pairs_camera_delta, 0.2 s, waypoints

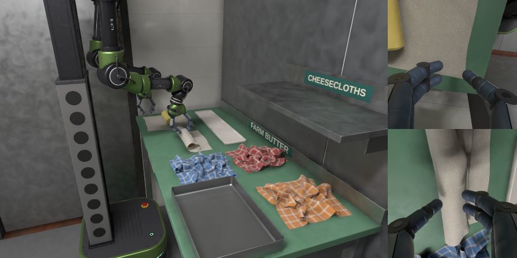R -51 2 1345, 30 84 45, 91 -39 13, 29, tips 0 -24 145, 12 22 147, -12 23 147. L -299 -115 1684, 7 91 40, -95 18 -26, 29, tips 0 24 146, 12 -22 147, -12 -23 147. Base. Camera 1393, -1 -92 -39

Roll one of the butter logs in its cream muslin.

R: position x=-1 y=+7 z=+3 rotation rx=-0.8 ry=-0.4 rz=+1.9 grip=+1 thumb thumb_x=+0 thumb_y=+0 thumb_z=+0 index index_x=+0 index_y=+0 index_z=+0 middle middle_x=+0 middle_y=+0 middle_z=+0 | L: position x=+0 y=+0 z=+0 grip=+1 thumb thumb_x=+0 thumb_y=+0 thumb_z=+0 index index_x=+0 index_y=+0 index_z=+0 middle middle_x=+0 middle_y=+1 middle_z=+0 | base forward=+0 left=+0 turn_left=+0.0
